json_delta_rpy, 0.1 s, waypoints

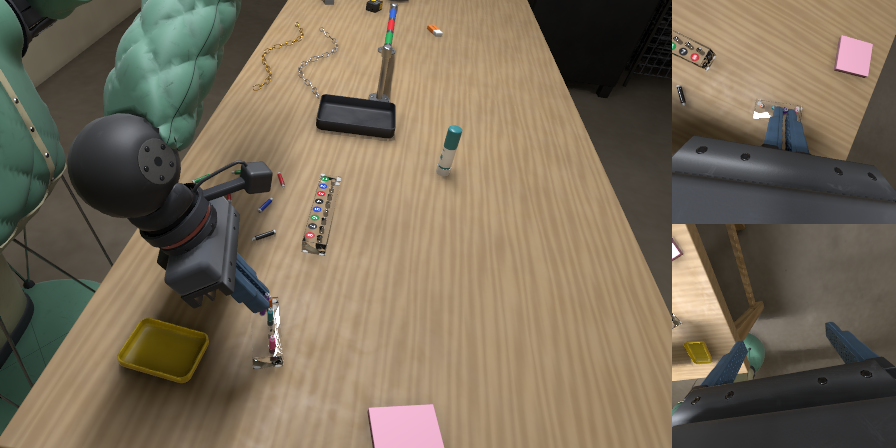R 603 -652 1020, 0 0 -100, 0 -100 0, 110. L 619 -298 909, 51 8 -86, 16 -99 0, 6. Camera 692 -641 1349, 1 74 -68, 99 7 9

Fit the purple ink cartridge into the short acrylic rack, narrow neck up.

{"right": {"position": {"x": 0.9, "y": 0.4, "z": 0.1}, "rotation": {"roll": 0.0, "pitch": -0.1, "yaw": 0.0}}, "left": {"position": {"x": 4.2, "y": -1.6, "z": -8.0}, "rotation": {"roll": 1.6, "pitch": -8.3, "yaw": 3.7}, "grip": 0.00}}
